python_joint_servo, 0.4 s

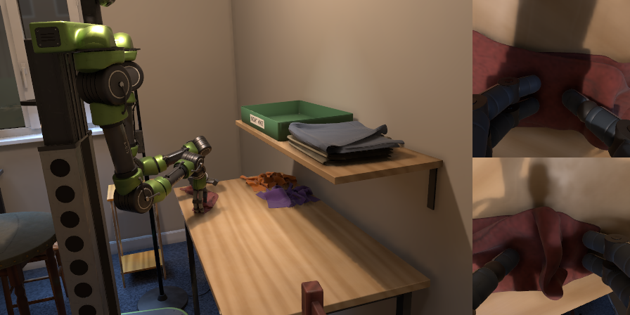R joints -54 3 98 12 -61 162, 338 173 18, 0 1 -100, -34 -94 -1, 58, tips 0 -39 145, 12 37 147, -12 36 147. L joints 23 -12 113 -41 -106 -89, 321 398 22, 0 0 -100, -56 83 0, 20, tips 0 19 146, 12 -18 147, -12 -18 147. Torso joints 608. Base. Camera 321 -1433 670, 11 96 -27, 99 -13 -6
right.servo_j([-0.950, 0.047, 1.702, 0.202, -1.067, 2.832])
right.gripper.move(0.058)
right.move_thumb(0.000, -0.039, 0.145)
right.move_index(0.012, 0.037, 0.147)
right.move_middle(-0.012, 0.036, 0.147)
left.servo_j([0.398, -0.204, 1.972, -0.717, -1.847, -1.550])
left.gripper.move(0.020)
left.move_thumb(0.000, 0.019, 0.146)
left.move_index(0.012, -0.018, 0.147)
left.move_middle(-0.012, -0.018, 0.147)
torso.move(0.608)
base.move(0.000, 0.000, 0.000)

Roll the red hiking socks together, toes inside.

right.servo_j([-0.954, 0.057, 1.684, 0.198, -1.069, 2.834])
right.gripper.move(0.044)
right.move_thumb(0.000, -0.032, 0.145)
right.move_index(0.012, 0.029, 0.147)
right.move_middle(-0.012, 0.029, 0.147)
left.move_index(0.012, -0.019, 0.147)
